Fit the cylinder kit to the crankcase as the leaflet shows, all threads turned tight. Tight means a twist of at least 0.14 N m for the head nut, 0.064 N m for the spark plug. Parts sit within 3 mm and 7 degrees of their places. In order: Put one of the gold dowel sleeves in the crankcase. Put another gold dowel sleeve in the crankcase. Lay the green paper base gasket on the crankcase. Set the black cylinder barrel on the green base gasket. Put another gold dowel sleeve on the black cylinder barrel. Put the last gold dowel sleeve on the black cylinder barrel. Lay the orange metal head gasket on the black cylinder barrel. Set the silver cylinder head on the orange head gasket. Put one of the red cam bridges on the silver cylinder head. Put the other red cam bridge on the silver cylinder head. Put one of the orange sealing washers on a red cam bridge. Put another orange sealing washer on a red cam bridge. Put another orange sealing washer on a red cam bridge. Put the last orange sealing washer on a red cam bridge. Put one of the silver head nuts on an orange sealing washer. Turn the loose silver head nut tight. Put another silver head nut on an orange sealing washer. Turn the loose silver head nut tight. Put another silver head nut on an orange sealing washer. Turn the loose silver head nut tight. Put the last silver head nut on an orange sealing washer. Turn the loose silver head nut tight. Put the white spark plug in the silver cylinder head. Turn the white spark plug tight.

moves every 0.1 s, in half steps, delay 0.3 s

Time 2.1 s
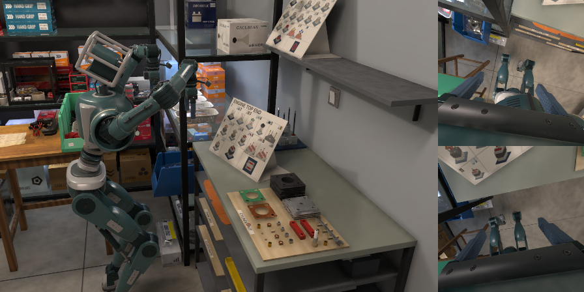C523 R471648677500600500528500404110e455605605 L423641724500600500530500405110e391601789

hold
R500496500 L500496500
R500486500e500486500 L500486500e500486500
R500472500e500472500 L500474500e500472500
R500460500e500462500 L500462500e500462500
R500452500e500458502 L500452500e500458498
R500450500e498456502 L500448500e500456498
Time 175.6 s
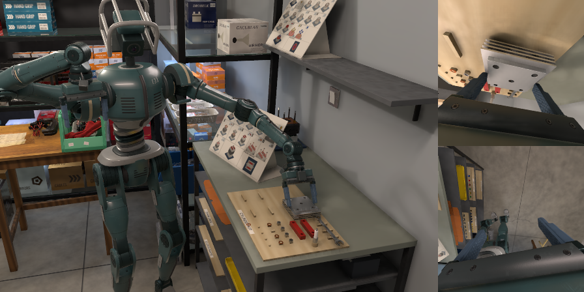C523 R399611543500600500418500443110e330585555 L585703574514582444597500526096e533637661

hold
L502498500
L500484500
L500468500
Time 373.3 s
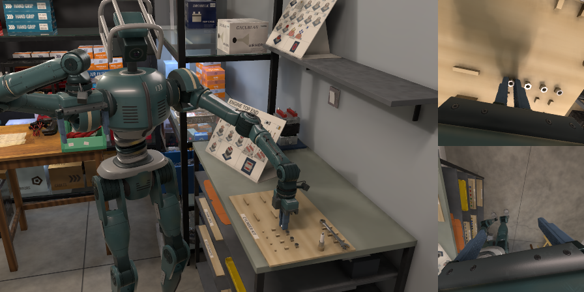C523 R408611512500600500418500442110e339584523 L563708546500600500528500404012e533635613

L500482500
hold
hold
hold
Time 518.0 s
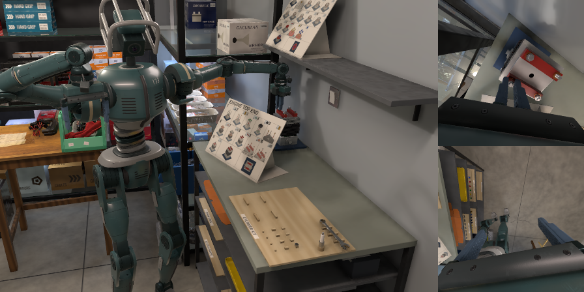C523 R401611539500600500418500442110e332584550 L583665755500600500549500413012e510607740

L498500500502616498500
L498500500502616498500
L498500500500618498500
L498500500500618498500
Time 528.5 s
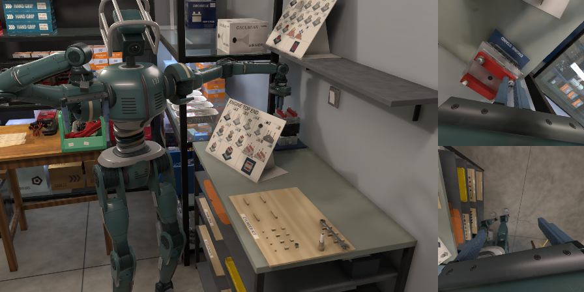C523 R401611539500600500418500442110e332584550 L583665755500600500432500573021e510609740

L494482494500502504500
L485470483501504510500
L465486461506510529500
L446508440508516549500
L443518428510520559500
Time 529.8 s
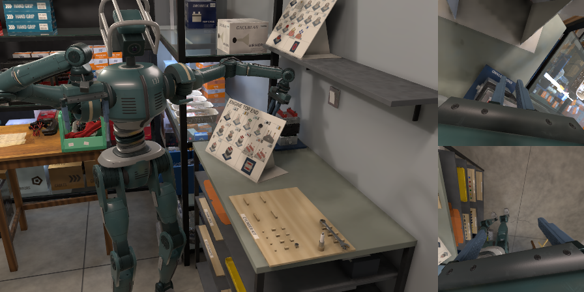C523 R401611539500600500418500442110e332584550 L571664731476597506432479570021e510606740

L502498498
hold
hold
B501500500
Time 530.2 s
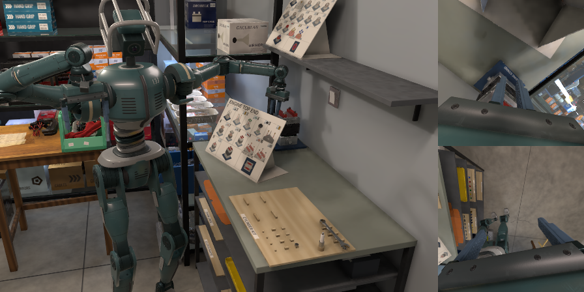C523 R401611539500600500418500442110e332584550 L573662727491600503422491562021e506606743

B507497500
B519493500
B532488500
B544485500
B552482500
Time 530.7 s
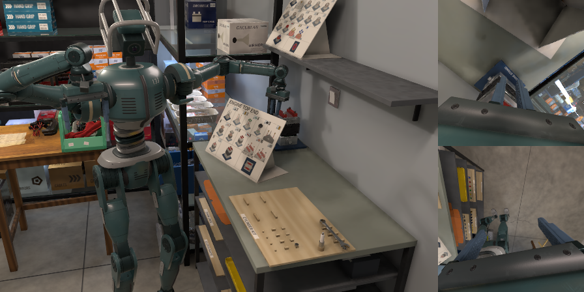C523 R401611537500600500418500442110e333584546 L574662726490600502422491562021e507606739

B557480500
B557479500
B555480500
B548482500
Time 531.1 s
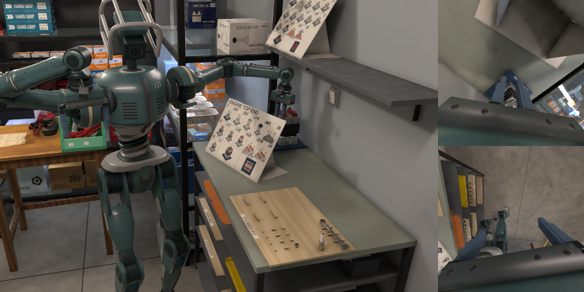C523 R407611517500600500418500442110e340584525 L580662706490600502422491562021e513606718

B539486500
B527491500
B514495500
hold
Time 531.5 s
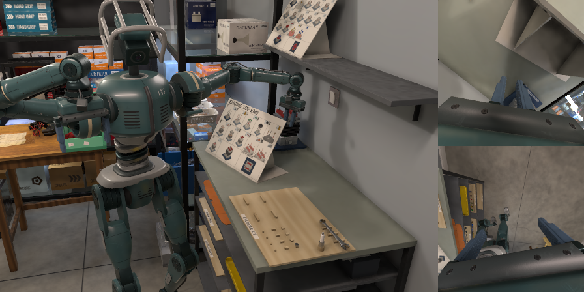C523 R414612493500600501418500442110e346584503 L586662682490599503422491562021e519606696

hold
hold
hold
hold
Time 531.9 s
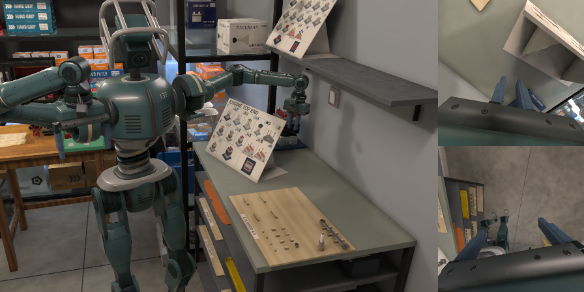C523 R415611488500600501418500442110e347584499 L588662676490599503422491562021e520606692

hold
hold
hold
L502500496500498500500
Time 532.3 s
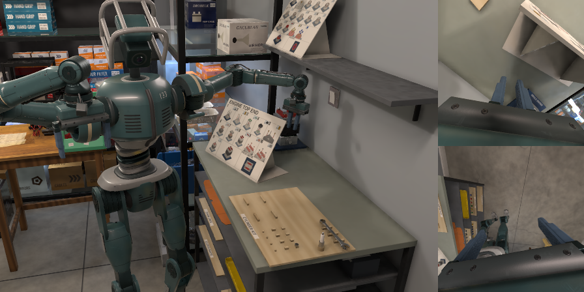C523 R415611488500600500418500442110e347584499 L587662677490600502422491562021e520606692

L510500477502490500500
L519500453504480500500
L526502424506468502500
L529506400508458503500
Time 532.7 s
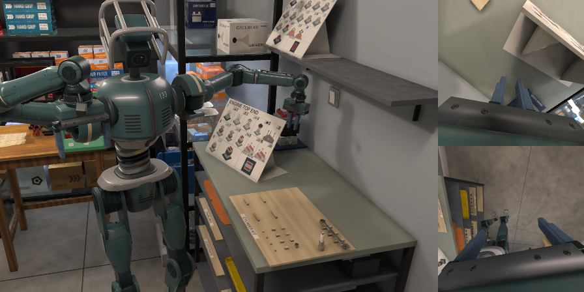C523 R415611488500600500418500442110e347584499 L588662675490600502420491560021e522606692

L523510383508450497500
L515514377507444492500
L503516376505442488500
L497520377505442488500
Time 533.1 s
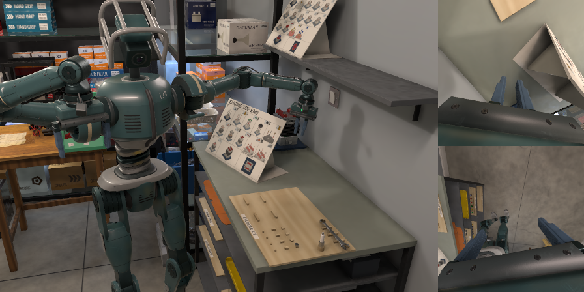C523 R415611488500600500418500442110e347584499 L594664655490599505406489533021e532607683

L491522379503442488500
L487524379503442488500
L481524378501442488500
L479526378499442488500
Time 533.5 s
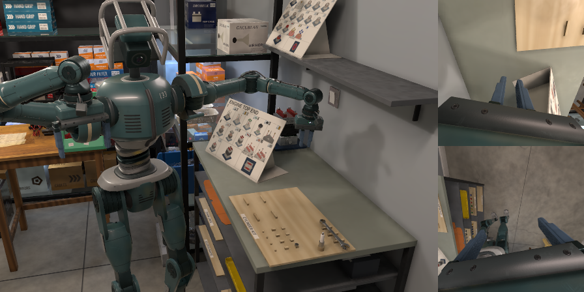C523 R415611488500600500418500442110e347584499 L595667632496600505400496497021e538609677

L477528382499442488500
L475530382499444488500
L473530382497444488500e530520422
L472530384497444488500e526518414
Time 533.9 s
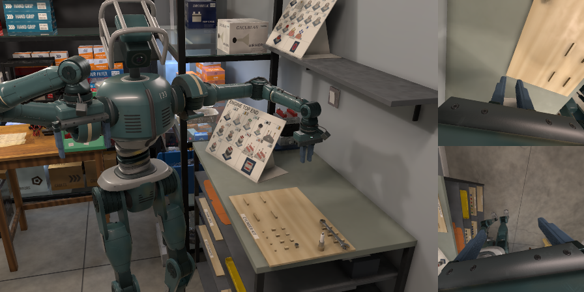C523 R415611488500600500418500442110e347584499 L590674602505600506413507451021e547615661

L472528384495444488500e521520409
L473530382493444487500e515524401
L472530384493444487500
L472530384491442487500
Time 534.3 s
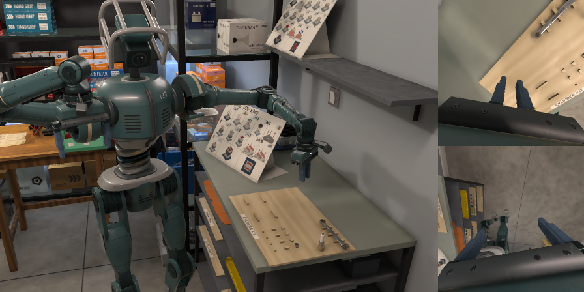C523 R415611488500600500418500442110e347584499 L585680577512599506441512420021e553619643

L472530386491440487500
L472530388491440485500
L472530388489446485500
L474530388489452487500
